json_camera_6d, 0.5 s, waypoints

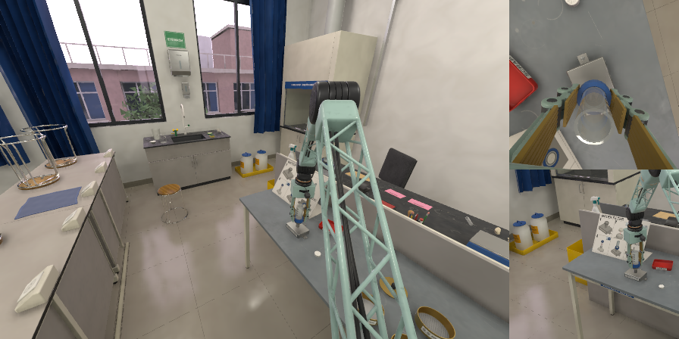R 267 289 1120, 0 91 42, -100 -1 2, 56. Camera 829, 0 -91 -41
{"arm": {"position": [0.267, 0.289, 1.120], "rotation": [-0.019, 0.416, -0.909, -1.000, -0.009, 0.016], "gripper": 0.056}}

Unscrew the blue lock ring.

{"arm": {"position": [0.266, 0.290, 1.120], "rotation": [0.723, 0.287, -0.629, -0.691, 0.298, -0.658], "gripper": 0.042}}
